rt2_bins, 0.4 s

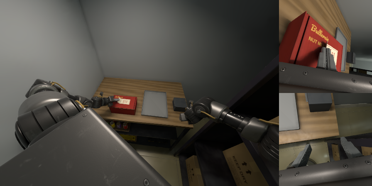R 603 18 185, 47 4 -88, 57 -77 27, 80. L 426 578 121, 84 -10 -54, 39 -59 71, 0. Base. Head 40 46. Camera 112 52 814, 53 45 -72, 64 -77 0

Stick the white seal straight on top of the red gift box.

0 128 128 128 128 128 128 69 129 127 128 128 128 128 254 128 128 128 128 128
